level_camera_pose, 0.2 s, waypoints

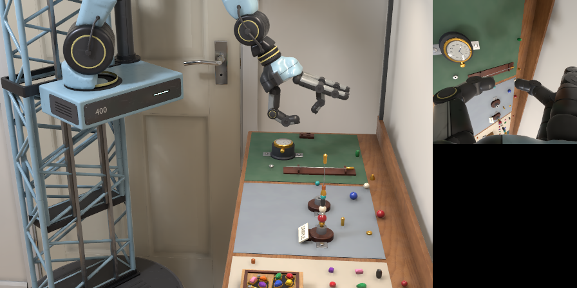R 231 630 1667, 52 83 -18, 83 -55 -12, 37, tips 0 -31 158, 30 120 161, 0 29 160, -30 119 162. Camera 765, -1 39 92, 100 2 0
R558657667552583482583445488037t500500500i500500500m500500500r500500500

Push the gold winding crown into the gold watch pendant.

R565650665569568476569428493058t500488509i500504496m500511508r500505496
